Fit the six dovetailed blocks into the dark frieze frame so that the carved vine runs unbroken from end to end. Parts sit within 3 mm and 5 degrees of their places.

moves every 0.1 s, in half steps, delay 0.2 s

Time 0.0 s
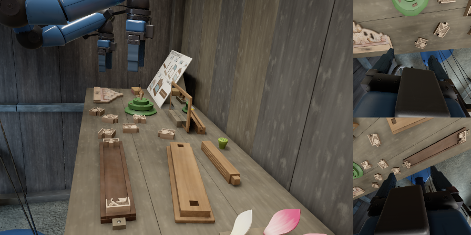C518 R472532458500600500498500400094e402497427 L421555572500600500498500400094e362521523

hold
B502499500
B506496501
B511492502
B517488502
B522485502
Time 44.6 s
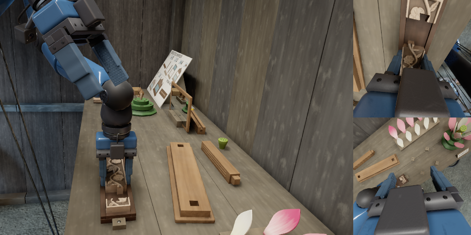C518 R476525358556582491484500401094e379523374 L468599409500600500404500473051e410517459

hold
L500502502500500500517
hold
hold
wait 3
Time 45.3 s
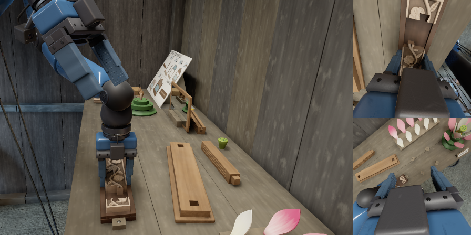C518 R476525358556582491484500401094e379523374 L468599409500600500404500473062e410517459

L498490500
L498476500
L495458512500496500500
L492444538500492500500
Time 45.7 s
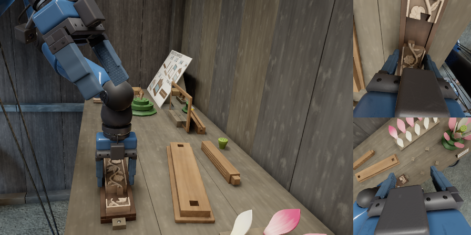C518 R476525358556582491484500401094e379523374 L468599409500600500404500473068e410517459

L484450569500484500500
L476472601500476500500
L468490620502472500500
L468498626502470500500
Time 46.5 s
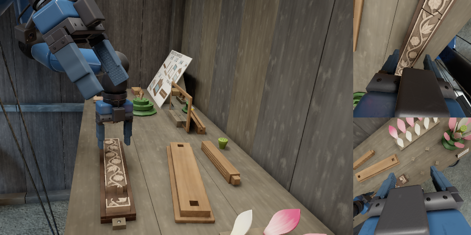C518 R476525358556582491484500401094e379523374 L459587443500600499415500447068e388523479

L468502624502470500500
L468500626502470500500
L468500626502472500500
L468500626502472500500
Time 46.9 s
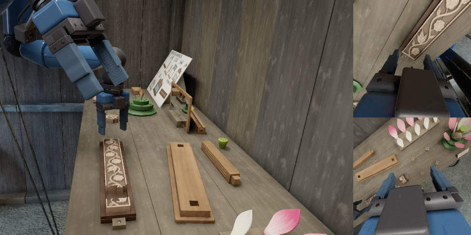C518 R476525358556582491484500401094e379523374 L452587470500600499429500429068e373523483

L470500624502470500500
L470502624502470500500
L470502626502470502500
L468500626502470502500
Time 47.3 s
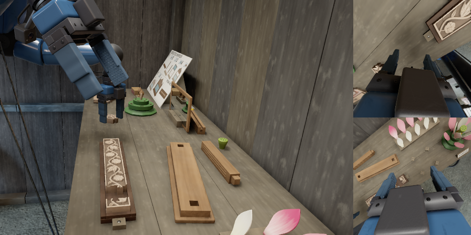C518 R476525358556582491484500401094e379523374 L445587497501600499446500416068e368522477

L468502622502472500500
L471506616502472500500
L476512595502478502500
L484520563502486502500
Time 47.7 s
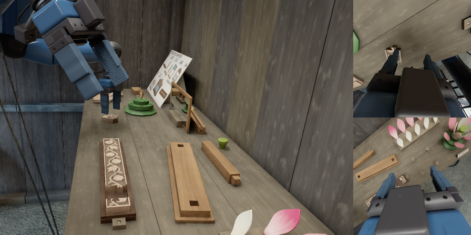C518 R476525358556582491484500401094e379523374 L438587524501600499466499406068e375523475

L492524534502492500500
L497518514
L500510502
L500506500
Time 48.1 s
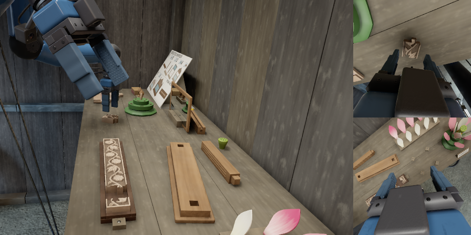C518 R476525358556582491484500401094e379523374 L434591538500600499477499403068e382523479

hold
hold
hold
L500512500
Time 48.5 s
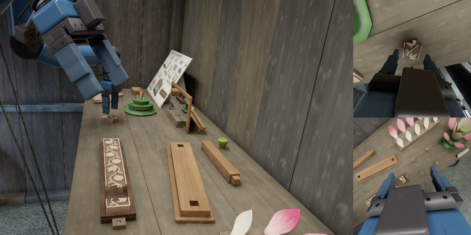C518 R476525358556582491484500401094e379523374 L434593539500600500477500403068e382523479

L498526500
L498536500
L498538500
L500528500
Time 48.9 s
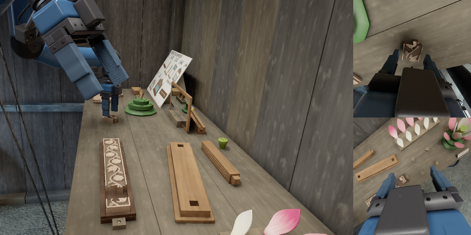C518 R476525358556582491484500401094e379523374 L434597539500600500477500403068e382523479

L500514500500500500460
L500504500500500500460
L500500500500500500460
hold
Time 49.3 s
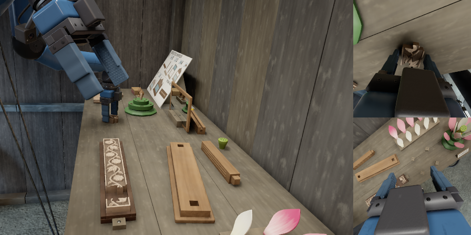C518 R476525358556582491484500401094e379523374 L434602539500600500477500403068e383524480

hold
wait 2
L500500500500500500460
L500500500500500500490
L500500500500500500490
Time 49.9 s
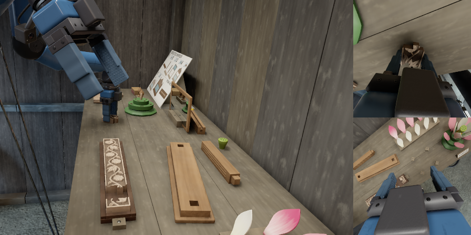C518 R476525358556582491484500401094e379523374 L434602539500600500477500403051e383524480

L500498500500500500490
L500484500
L500466498
L503444482500504500500
L509432460500508500500
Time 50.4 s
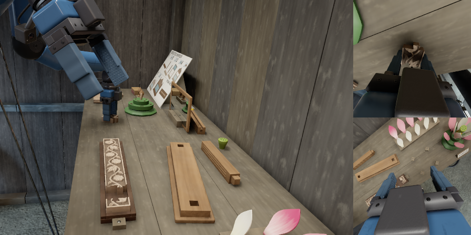C518 R476525358556582491484500401094e379523374 L434601539500600500477500403051e383524480

L519446425500516500500
L527470393500522500500
L530490380500524500500
L530498378498526500500
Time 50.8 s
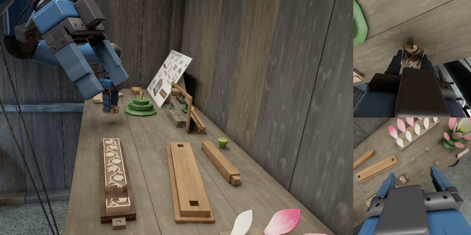C518 R476525358556582491484500401094e379523374 L437588530500600500471500404051e378523476

L532500378498528500500
L532502378498526500500
L530502376498526500500
L530502376498526500500
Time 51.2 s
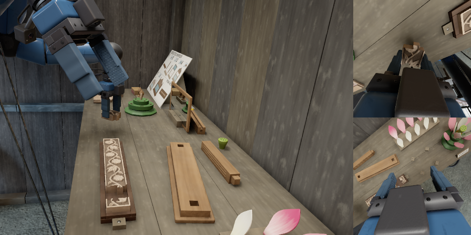C518 R476525358556582491484500401094e379523374 L444587504500600501453501412051e369522476

L532500376498526500500
L532500374498526500500
L532500374498528500500
L532500376498528500500
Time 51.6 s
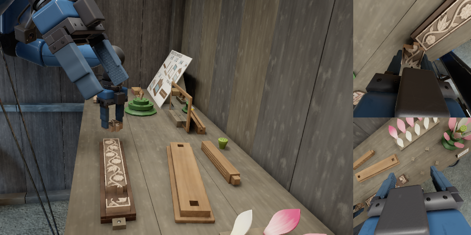C518 R476525358556582491484500401094e379523374 L450587477500600501437501422051e371523482

L532500376498526500500
L532500374498526500500
L532500374498526500500
L532500376498526500500
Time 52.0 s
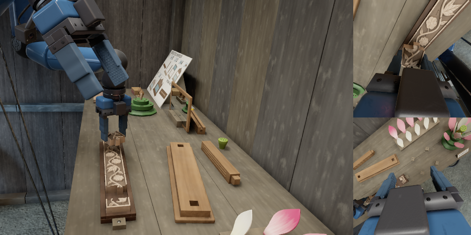C518 R476525358556582491484500401094e379523374 L458587450500600501423501437051e384524481

L532500376498526500500
L530500374498526500500
L530500376498526500500
L529502386500526500500
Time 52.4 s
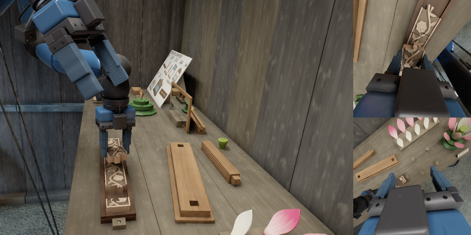C518 R476525358556582491484500401094e379523374 L465587424500600501412500453051e400521470

L524508409500520500500
L516514437498514500500
L508516466
L503514488
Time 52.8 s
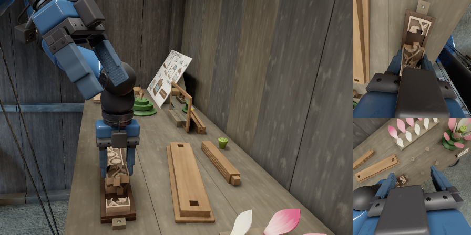C518 R476525358556582491484500401094e379523374 L471588400500600501405500469051e414514453

L498510498
L500506500
L500502500500502500500
hold
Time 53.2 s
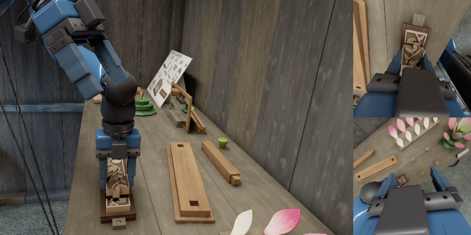C518 R476525358556582491484500401094e379523374 L472592395500600500404500472051e417511449

L500500500
hold
hold
L498508502
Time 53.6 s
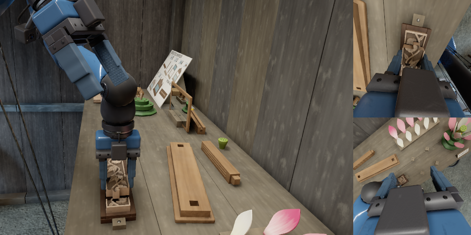C518 R476525358556582491484500401094e379523374 L472592395500600500404500473051e417511449

L498518504
L498522502
L500522500
L500522500
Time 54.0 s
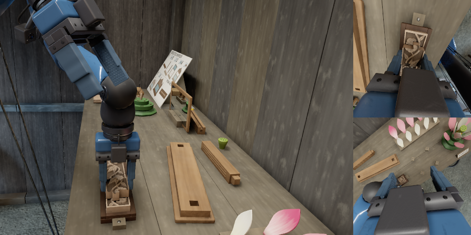C518 R476525358556582491484500401094e379523374 L472594396500600500404500473051e417510449

L500518500
L500510500
hold
hold
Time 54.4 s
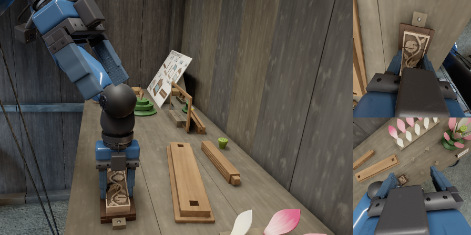C518 R476525358556582491484500401094e379523374 L472599396500600500404500473051e419509447

hold
L500502500500500500517
hold
hold
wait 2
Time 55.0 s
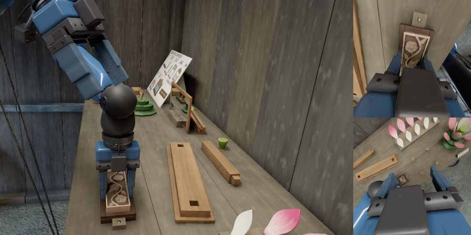C518 R476525358556582491484500401094e379523374 L472599396500600500404500473051e419509447

hold
L498492500
L498480500
L500456500
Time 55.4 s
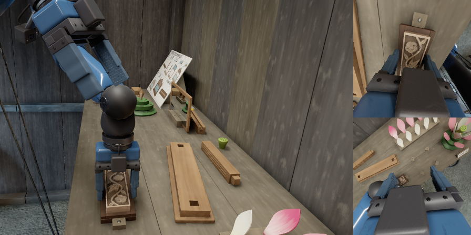C518 R476525358556582491484500401094e379523374 L472599395500600500404500473068e419509447

L500430500
L500414502
L500408500
L500420500
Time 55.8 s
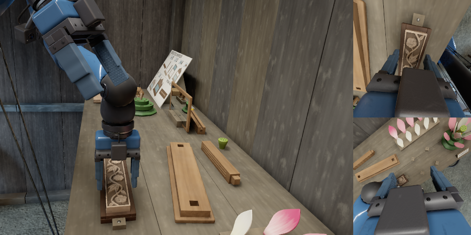C518 R476525358556582491484500401094e379523374 L472590395500600500404500473068e416511450

L500440500
L500464500
L500482500
L500492500
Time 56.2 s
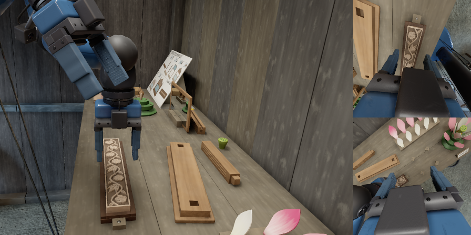C518 R476525358556582491484500401094e379523374 L472573396500600500404500473068e414513451

hold
hold
hold
hold
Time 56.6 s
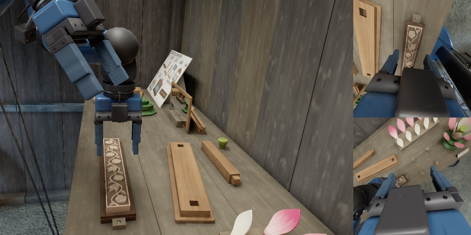C518 R476525358556582491484500401094e379523374 L472571396500600500404500473068e414513451

hold
hold
hold
hold
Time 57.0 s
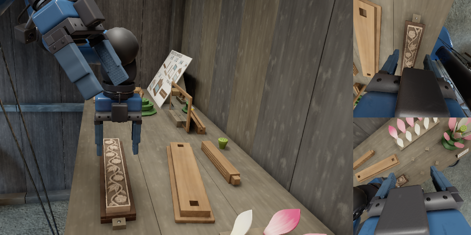C518 R476525358556582491484500401094e379523374 L472571396500600500404500473068e414513451

hold
hold
hold
hold
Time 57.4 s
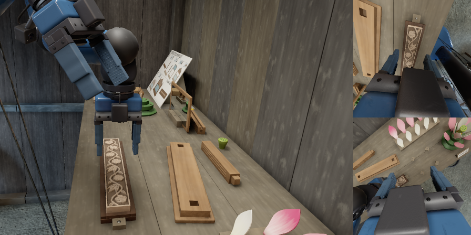C518 R476525358556582491484500401094e379523374 L472571396500600500404500473068e414513451

done
